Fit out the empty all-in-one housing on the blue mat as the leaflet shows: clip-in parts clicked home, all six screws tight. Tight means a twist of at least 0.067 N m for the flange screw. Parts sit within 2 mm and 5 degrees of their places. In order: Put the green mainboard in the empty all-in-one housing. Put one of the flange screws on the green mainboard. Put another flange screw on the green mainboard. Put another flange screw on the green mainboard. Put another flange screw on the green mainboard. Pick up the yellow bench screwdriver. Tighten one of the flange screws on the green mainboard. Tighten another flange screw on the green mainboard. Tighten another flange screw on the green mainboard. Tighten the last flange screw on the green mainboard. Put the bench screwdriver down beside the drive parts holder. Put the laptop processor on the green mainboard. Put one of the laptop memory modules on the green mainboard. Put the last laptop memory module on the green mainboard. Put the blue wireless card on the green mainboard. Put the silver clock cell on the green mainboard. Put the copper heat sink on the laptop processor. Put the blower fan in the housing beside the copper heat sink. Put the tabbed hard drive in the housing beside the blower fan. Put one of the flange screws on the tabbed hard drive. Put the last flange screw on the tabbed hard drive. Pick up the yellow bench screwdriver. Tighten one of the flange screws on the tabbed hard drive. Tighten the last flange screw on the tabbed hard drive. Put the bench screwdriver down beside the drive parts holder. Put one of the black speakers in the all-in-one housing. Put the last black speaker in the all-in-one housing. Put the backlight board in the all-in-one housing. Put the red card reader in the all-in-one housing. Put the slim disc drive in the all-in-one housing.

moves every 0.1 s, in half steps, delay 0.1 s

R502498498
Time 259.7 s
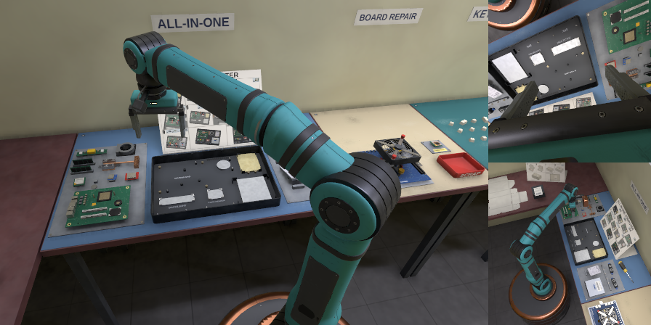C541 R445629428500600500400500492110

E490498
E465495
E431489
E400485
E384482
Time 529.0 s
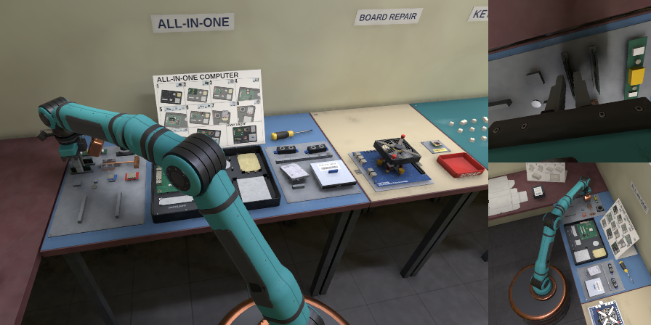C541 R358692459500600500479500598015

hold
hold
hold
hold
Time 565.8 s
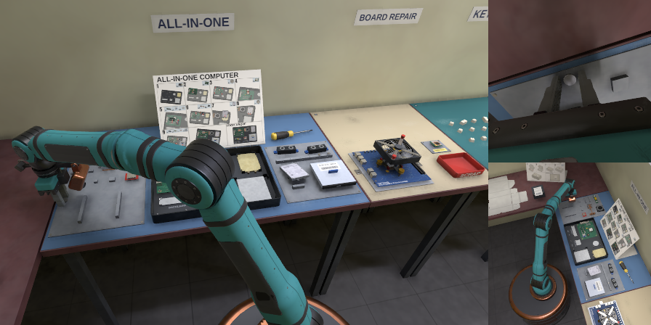C541 R356696424500600500487500599028

hold
hold
hold
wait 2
R500480498
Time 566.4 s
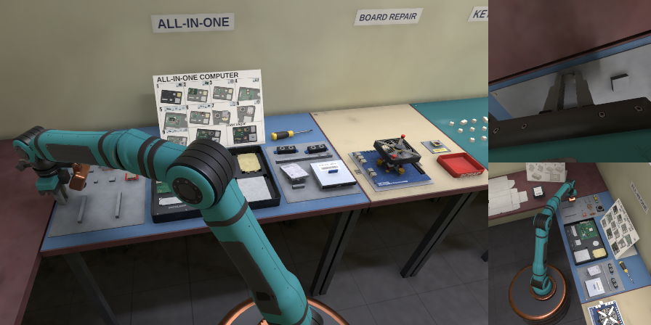C541 R356696424500600500487500599018

R500462498
R502436498
R510420501
R533420508
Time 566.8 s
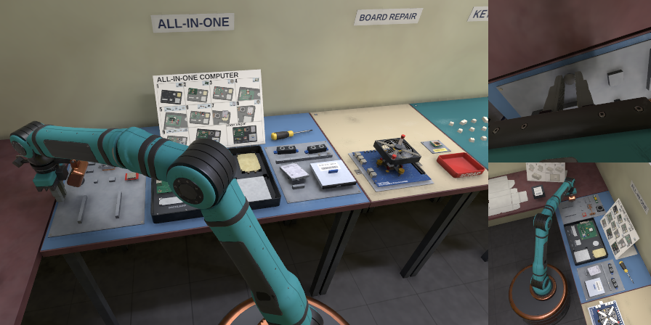C541 R356690424500600500487500599018

R562434518
R595454529500498500500
R622472538
R638484542500496498500
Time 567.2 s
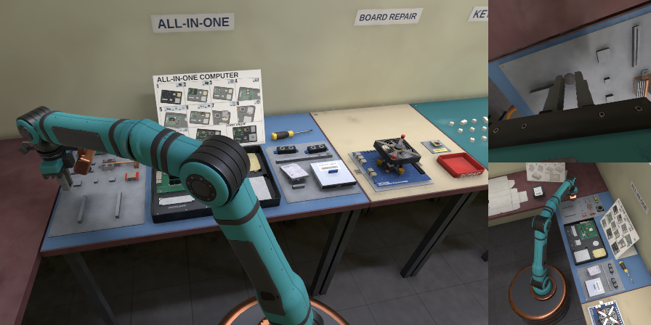C541 R366681427499600500487500599018

R645492544
R645496543502496498500
R645496544
R647496544500496500500
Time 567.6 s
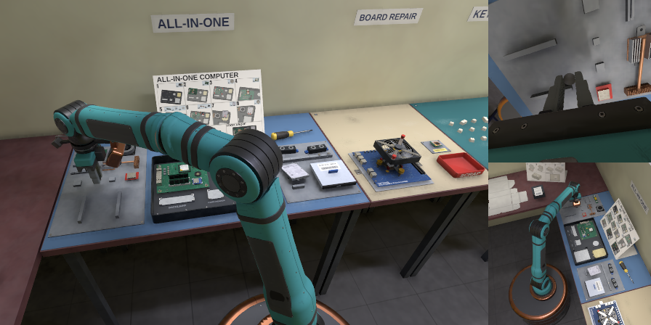C541 R388680434500600500485500599018

R647496545500496500500
R647498544
R647498543500496498500
R647498544
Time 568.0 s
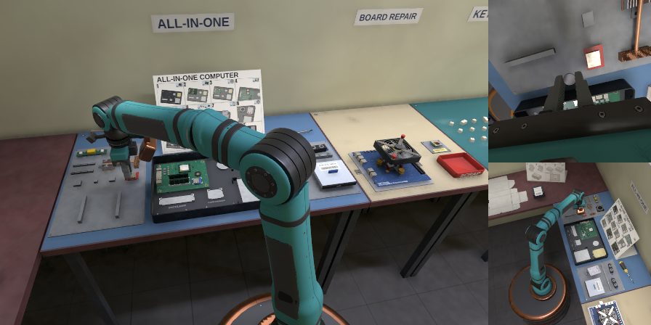C541 R411680442499600499483500599018

R647496544500496498500
R646496545
R646496544502496500500
R646500544
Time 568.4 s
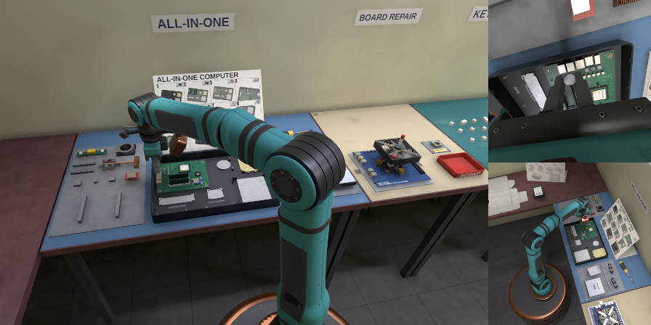C541 R433680449499600499481501598018

R643502542
R631510539500498498500
R612522533500498498500
R579538523
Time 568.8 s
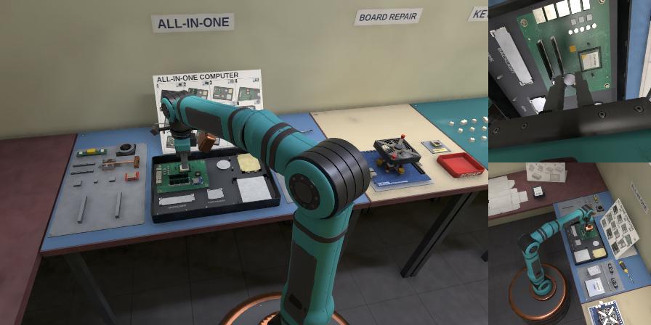C541 R455681456499600499479500598018

R548550514
R523550507
R510540502
R504524499
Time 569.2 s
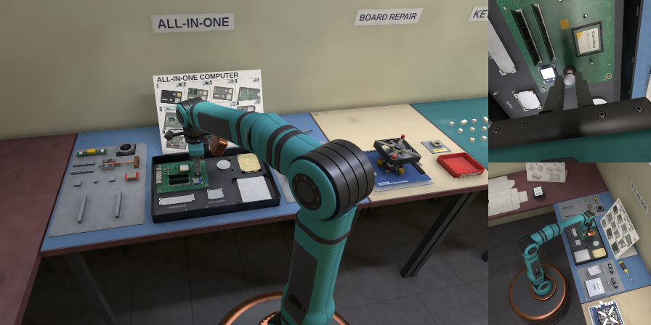C541 R463688458500600500479500598018

hold
hold
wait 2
R500502500
R500504500
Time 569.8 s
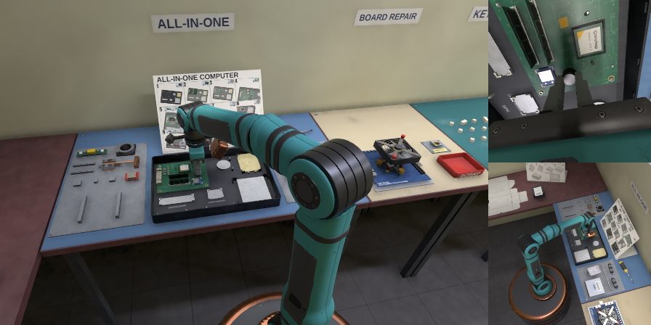C541 R463690458500600500479500598018

R500508500
R500508498
R500506498
R500506498
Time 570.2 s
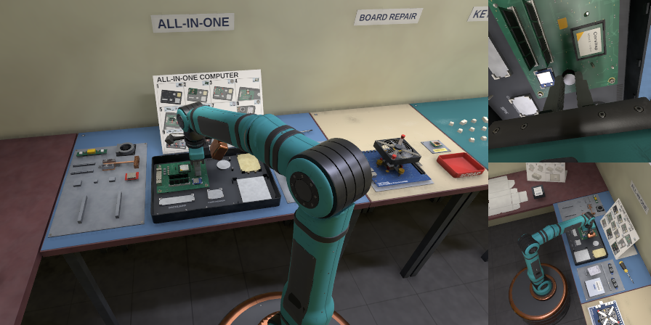C541 R463692459500600500479500598018

R502502498
R502500498500500500510
R502498498500500500508
hold
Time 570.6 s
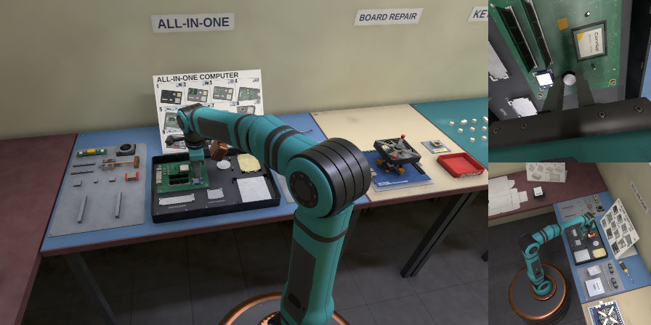C541 R463693459500600500479500598028

R502492498
R503488497
R503484497
hold
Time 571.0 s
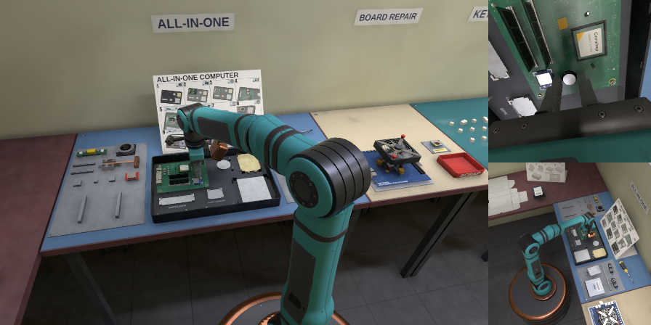C541 R463692459500600500479500598026

hold
hold
R502496500502500500474
hold
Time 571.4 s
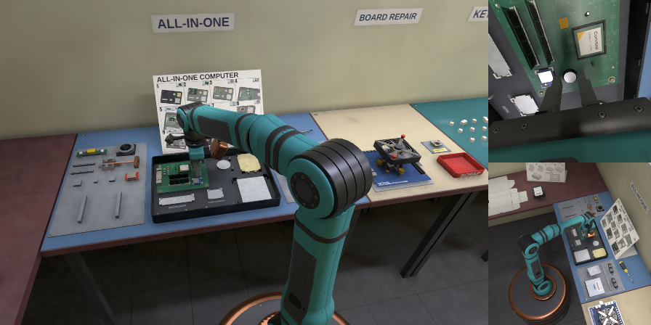C541 R463691458500600500479500598026

hold
hold
R500500498
R500504498
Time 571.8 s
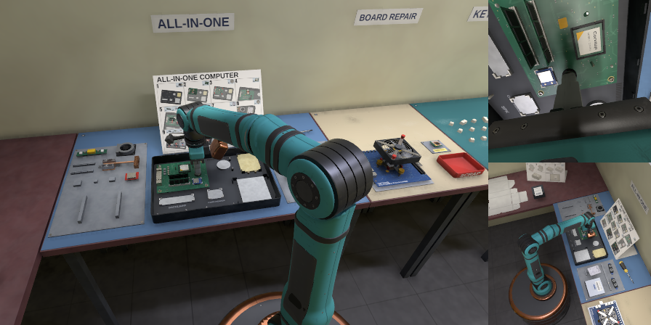C541 R463691459500600500479500598000

R502508498
R502510498
hold
hold
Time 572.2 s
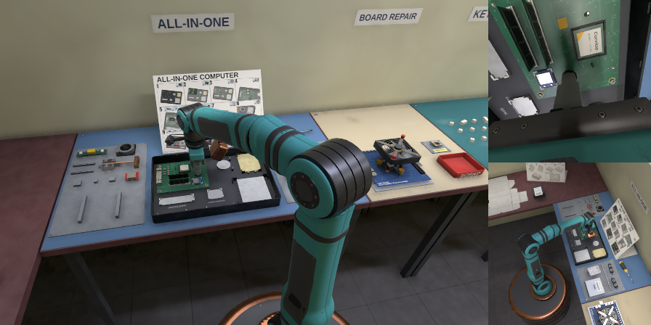C541 R463692459500600500479500598000

hold
R502508498
R502514498
R502518498
R502522498
hold
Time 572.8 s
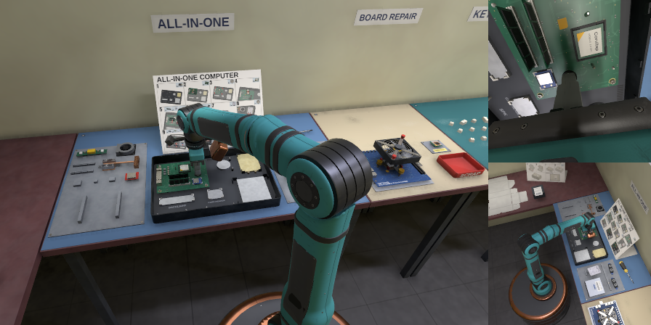C541 R463692459499600501479499598000

R502520498
R502512498
R502504498
R502502498
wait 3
R502498498
R502494498
R502478498
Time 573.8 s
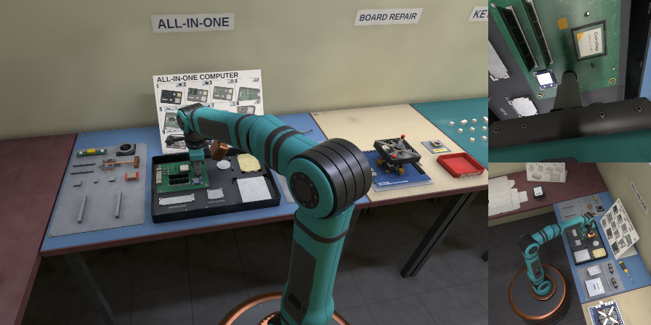C541 R463692459500600500479500598000

R500462498
R492442498
R477434501500500500540
R443440506500500500540
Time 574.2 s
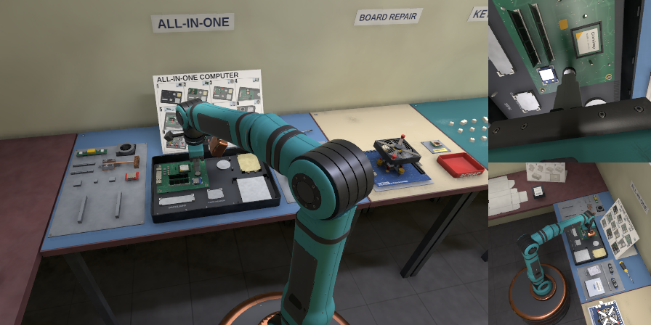C541 R462687459500600500479500598001

R410454509500500500540
R379472513500500500524
R362484514
R355494516
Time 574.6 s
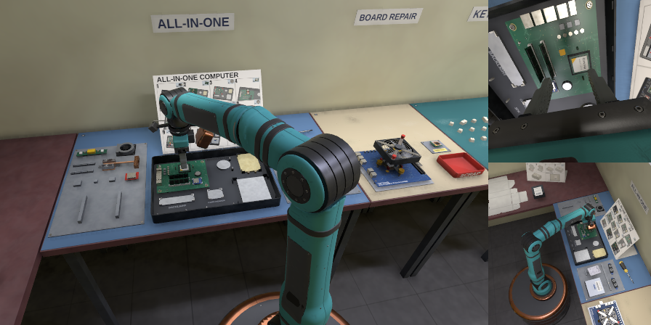C541 R448680460500600500479500598058

R353496516500502502500
R353498516
R352498516
R352498514
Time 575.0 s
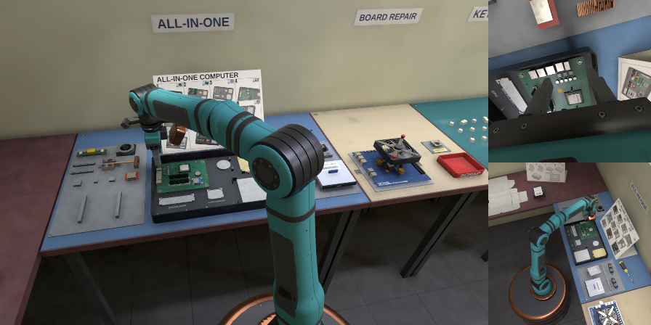C541 R425680463500600500480500598058

R352498517
R352498517500502502500
R354500515
R363504513
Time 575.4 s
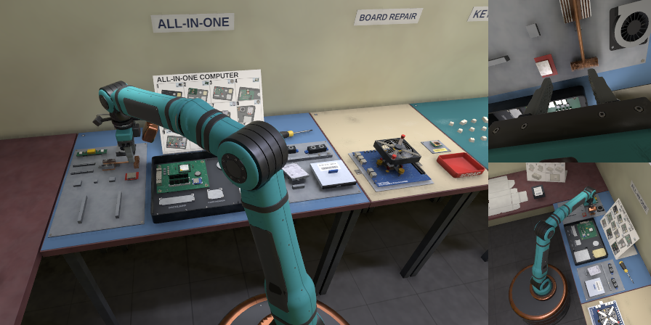C541 R401680466500600500480500598058

R377512512
R404524510
R431534507
R461536502
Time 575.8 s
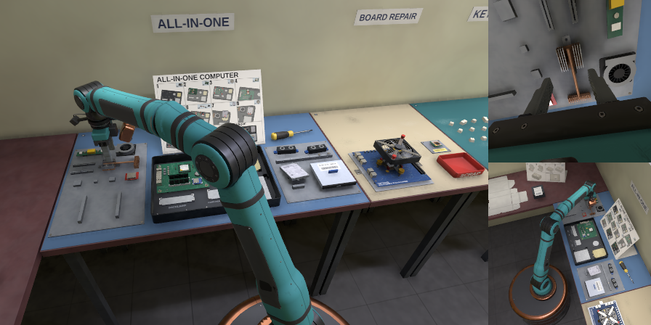C541 R382682468500600500481500598058

R482530500
R494518499
hold
R502502498
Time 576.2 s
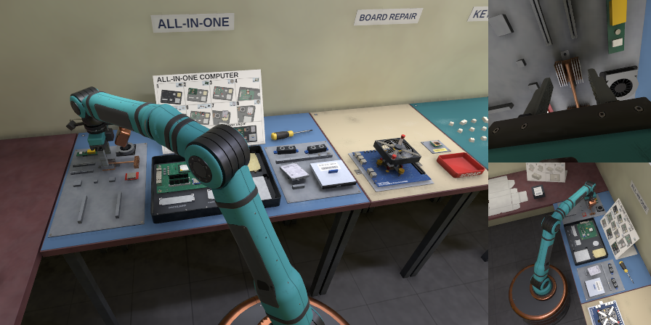C541 R379687469500600500481500598058

hold
R502498498
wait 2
R502504498
R502512498
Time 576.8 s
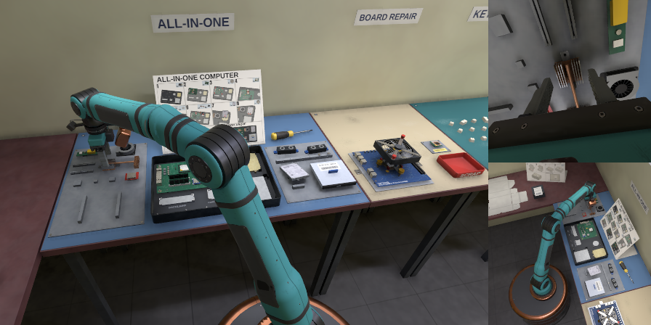C541 R379688469500600500481500598058

R503518496
R503522496
R503522496
R502518498
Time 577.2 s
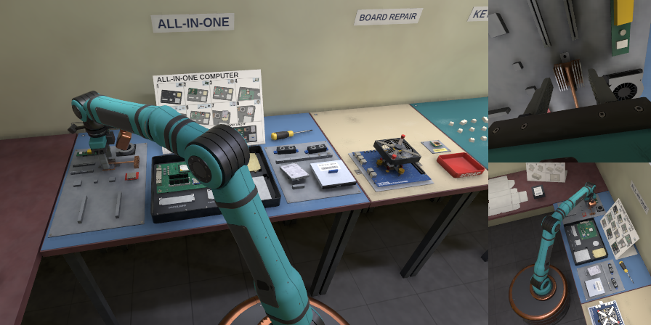C541 R379691468500600500481500598058

R502514498
R502508498
R502504498
hold
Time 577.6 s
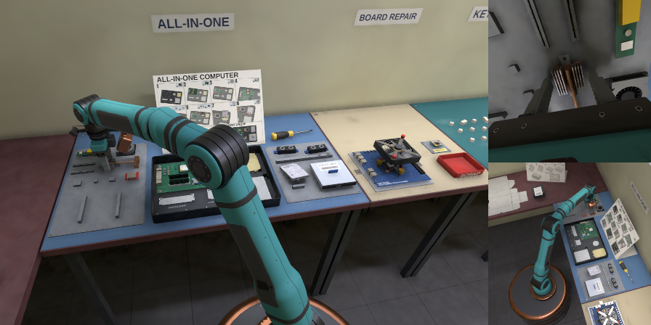C541 R379694468500600500481500598058

hold
R502498498500500500460
R502496498500500500460
R502496498500500500460
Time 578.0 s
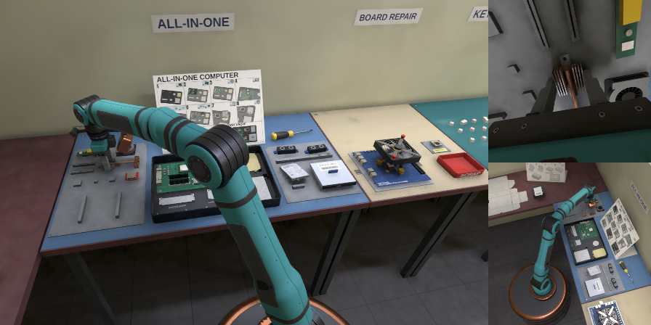C541 R379694468500600500481500598043

R502496498500500500490
R502496498500500500490
R502496498500500500490
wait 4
R500482498
R500464498
R502440498
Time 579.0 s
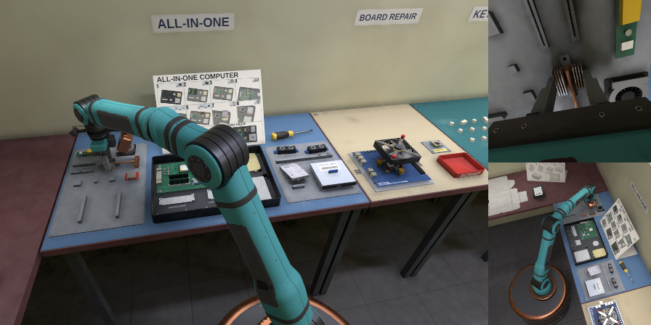C541 R379693468500600500481500598043

R507424497
R525422497
R550432496
R584450496
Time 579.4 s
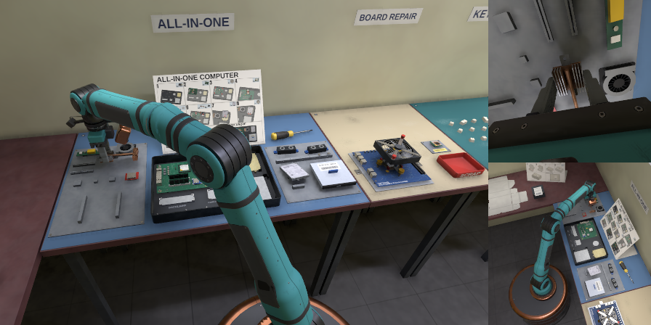C541 R380683468500600500481500598043

R613466494
R632480493
R640488493
R642494491500498498500
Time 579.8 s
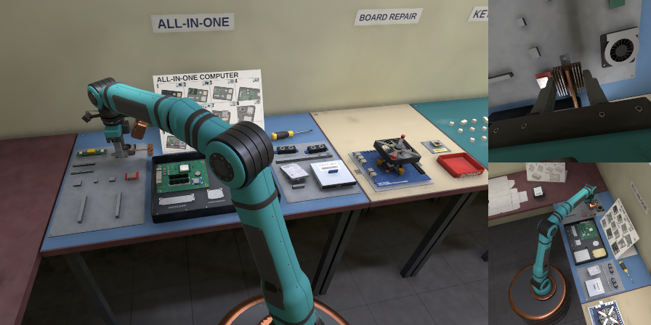C541 R397678468499600500481500598043

R644496492
R644496492
R644496493
R642498493
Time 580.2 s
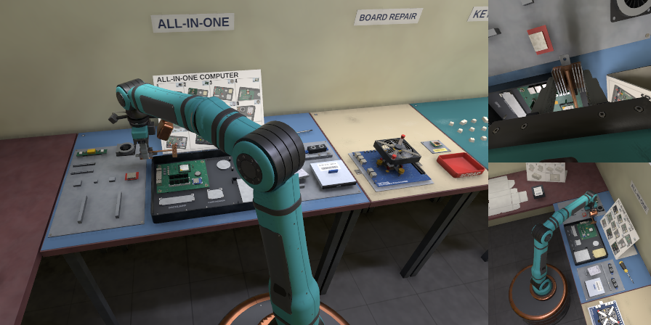C541 R420678467499600500480500598043

R639500492500498498500
R628508492
R614518493
R583530495
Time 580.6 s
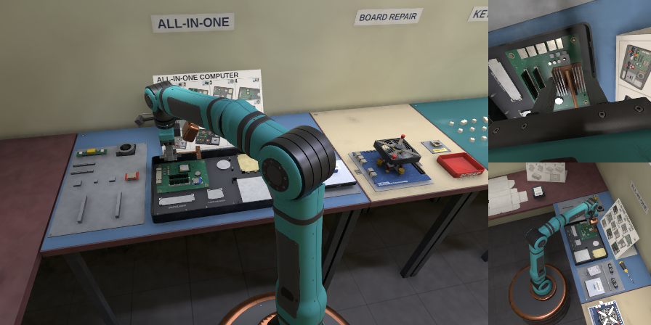C541 R441679466500600500479500598043

R554540495
R529540498
R515534497
hold
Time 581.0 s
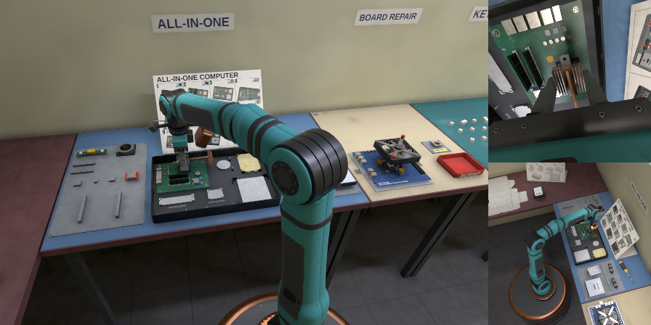C541 R449685466500600500479500598043

R502508498
hold
hold
hold
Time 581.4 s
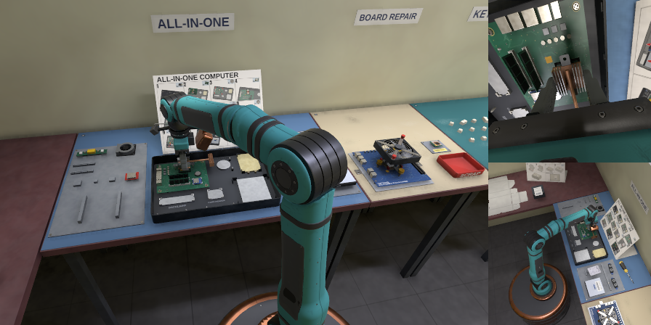C541 R450687466500600500479500598043

hold
R502500498
R502504498500498502500
R502508498
R500508498
R500508498
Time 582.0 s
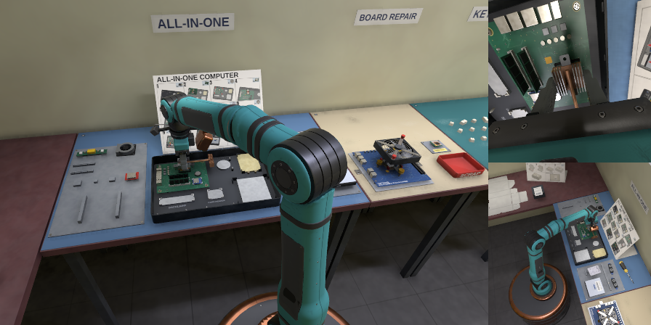C541 R450688466500600499478500598043

R500508498
R502508498
R502508498
R502514498
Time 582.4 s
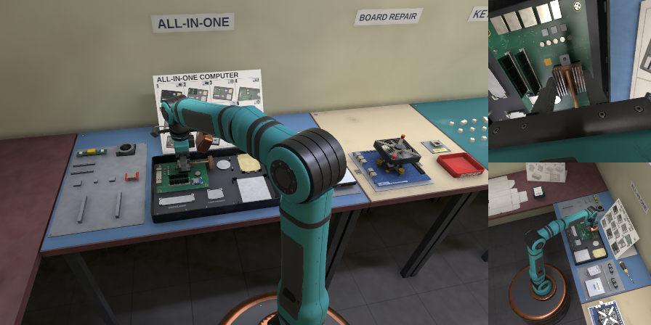C541 R449690466500600499478500598043

R502522498500500500500
R502530498
R502538498
hold
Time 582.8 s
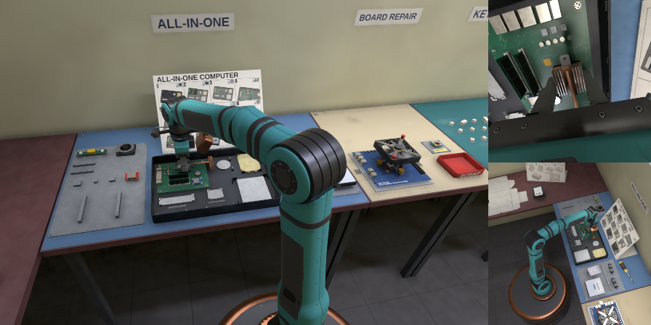C541 R450690466500600500478500598043

R502534498
R502518498
R502504498
R502496498
R502492498
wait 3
R502492498500500500510
R502492498500500500508
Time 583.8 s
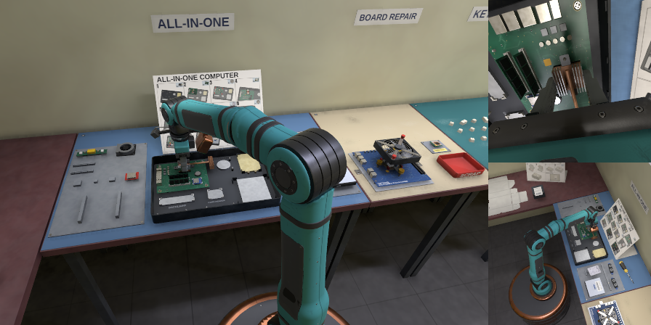C541 R450690466500600500478500598043

R500492498
R500482498
R498466500
R485452503
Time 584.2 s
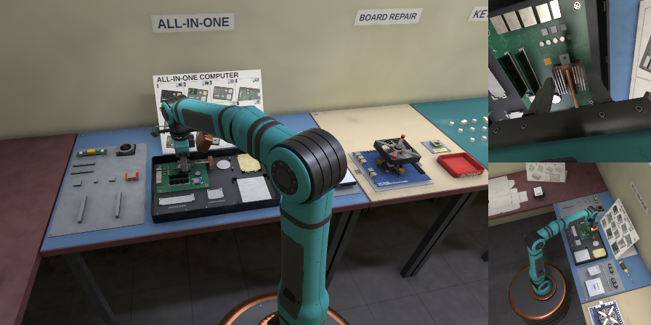C541 R450689466500600500478500598051

R466446507500500500527
R433454516
R403466523500502500500
R381480529
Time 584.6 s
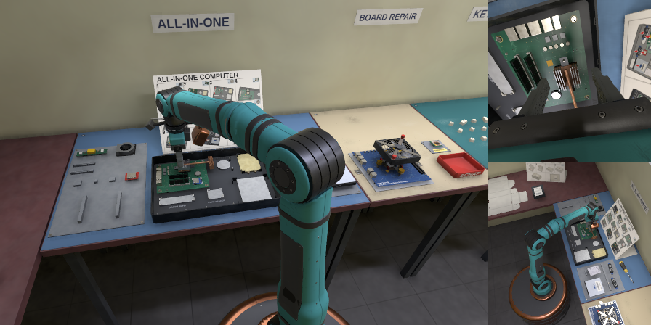C541 R445682467500600500478500598078

R370490533
R366494534500502500500
R365496538
R368496545500502502500
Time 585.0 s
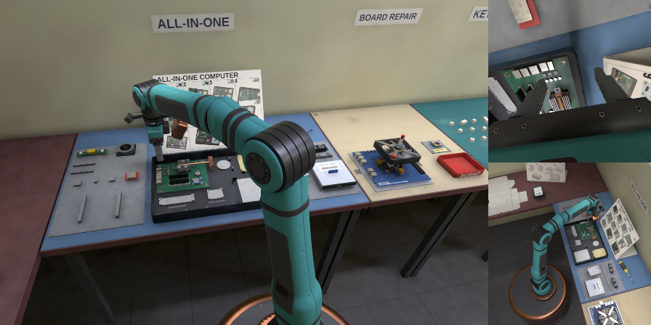C541 R425680472500600500479500598078

R371498550500502502500
R379498563
R385500570502502502500
R399506574
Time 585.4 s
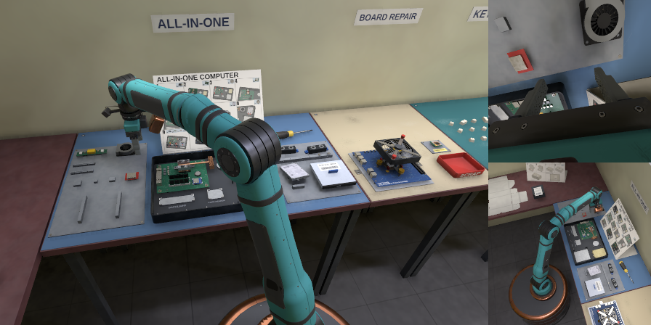C541 R405680480500600500480500598078

R417516569
R440530553500502500500
R462540535
R482540517
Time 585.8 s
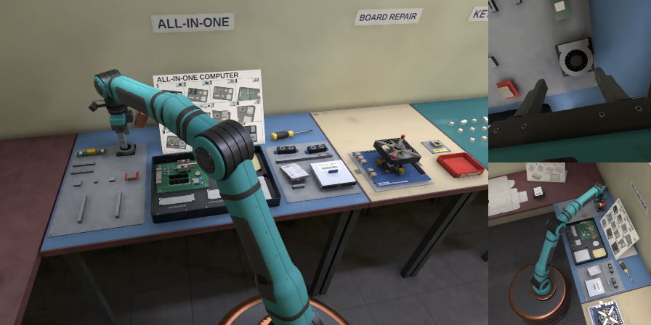C541 R390682491500600500481500598078

R495532507
R500520502
hold
hold
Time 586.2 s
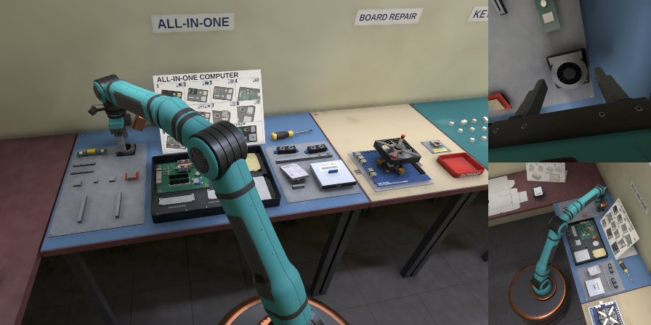C541 R387688493500600500481500598078

hold
hold
R503504496
R503512496
R503518496
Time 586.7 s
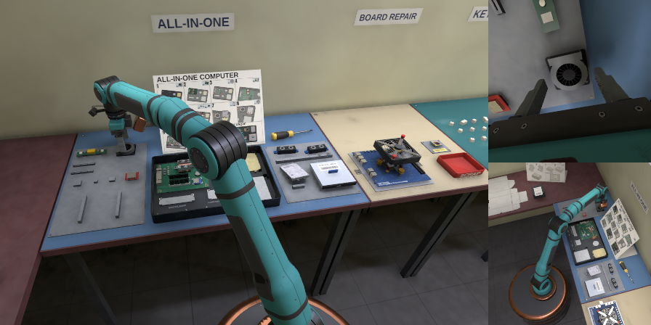C541 R387689493500600500481500598078

R503522496
R503520496
R502518498
R502514498
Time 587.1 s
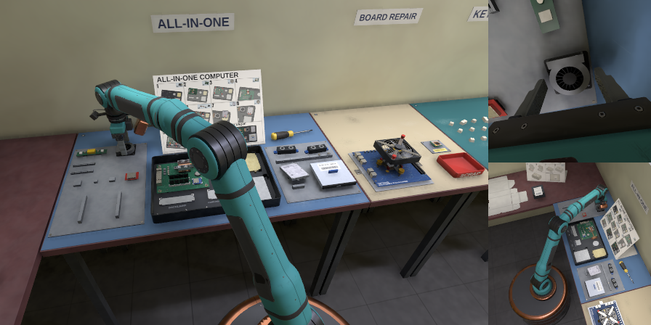C541 R388693493500600500481500598078

hold
R502504498
hold
R502498498502502500460
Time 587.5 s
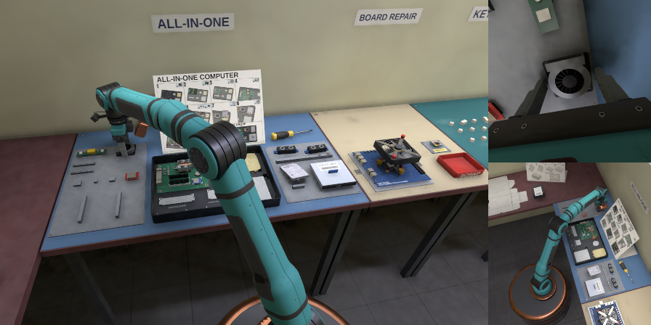C541 R388695493500600500481500598078

R502496498502502500460
R502496498500500500460
R502496498500500500490
R502498498500500502490
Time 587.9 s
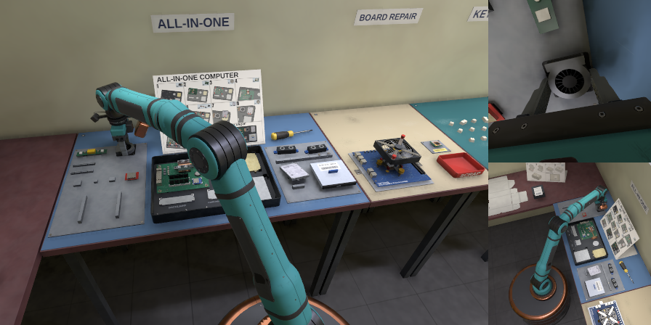C541 R388695493500600500482500598062

R502496498500500502490
hold
R502496498500500500500
hold
hold
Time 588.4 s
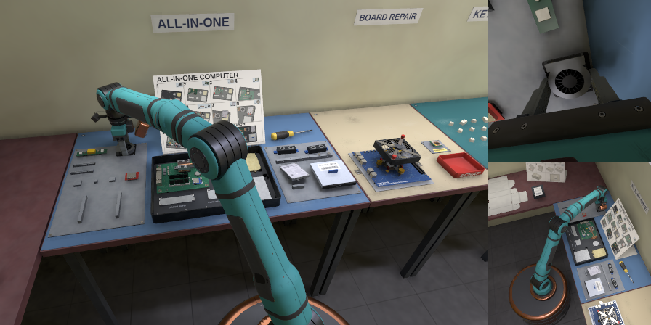C541 R388695493500600500482500598062

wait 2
R500482498
R500464498
R502438498
R505420495
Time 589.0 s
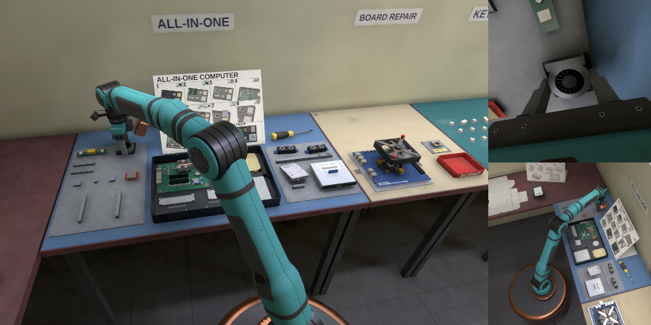C541 R388692493500600500482500598062

R522420482
R541432465
R568452441
R589468425
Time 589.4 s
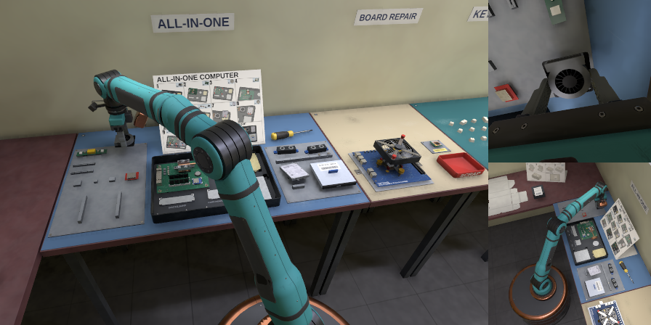C541 R391681490500600500482500598062

R607482416500498500500
R617490418
R627494428
R634496440
